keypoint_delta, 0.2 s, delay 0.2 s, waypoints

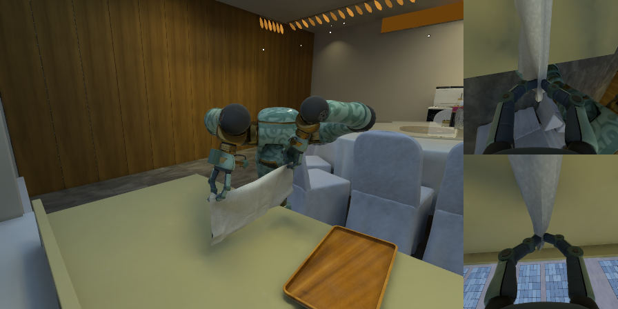R -36 210 484, -25 95 -21, 65 0 -76, 0, tips 0 -4 94, 0 7 95. L 156 190 650, -27 91 32, -58 -42 69, 0, tips 0 4 94, 0 -6 94. Camera 1152, 0 24 97, 100 1 0

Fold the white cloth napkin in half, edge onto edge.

R498500500497500504503500497t500531467i500463448 L457459529565531423567513421t500469468i500536451
